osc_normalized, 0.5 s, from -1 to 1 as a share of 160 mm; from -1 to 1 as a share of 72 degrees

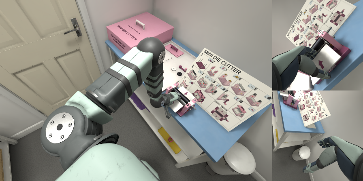R 389 -412 240, 2 -1 -100, 94 34 1, 81, tips 13 -10 103, 18 89 104, 4 90 105, -10 90 102. L 541 147 61, 29 -5 -96, -93 21 -29, 64, tips 13 2 105, 17 -75 106, 4 -73 105, -11 -76 102. Base. Head 43 55. Camera 105 48 742, 41 39 -82, 69 -73 0

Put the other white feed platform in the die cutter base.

[0.000, 0.000, 0.000, 0.000, 0.000, 0.000, -1.00, 0.000, 0.000, 0.000, 0.000, 0.000, 0.000, 0.000, 0.000, 0.000, 0.000, 0.000, 0.000, -0.011, 0.005, 0.036, 0.000, 0.000, 0.000, -0.90, -0.001, -0.007, 0.001, 0.000, -0.021, 0.000, -0.007, -0.066, -0.008, 0.000, -0.029, 0.000, 0.000, 0.000, 0.000, 0.000, 0.000]
